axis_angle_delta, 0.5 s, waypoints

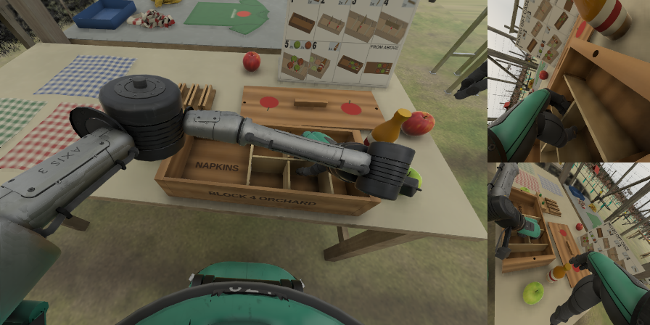R 378 -386 255, 1 0 -100, 75 66 1, 96, tips 15 -12 123, 21 106 124, 4 106 125, -13 107 122, -28 104 102. L 396 -122 56, 10 41 -91, -99 13 -5, 20, tips 15 -29 124, 23 -64 125, 6 -64 125, -10 -40 65, -22 -40 57. Base. Head 3 49. Camera 136 4 450, 55 3 -83, 5 -100 -1

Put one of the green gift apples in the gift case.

right position: 0.0 0.0 0.0
left position: -0.1 0.0 1.3; gripper: 2.0; thumb: 0.0 -0.1 0.0; index: 0.0 0.0 0.0; middle: 0.0 0.0 0.0; ring: 0.0 0.0 0.1; little: 0.1 0.0 0.2
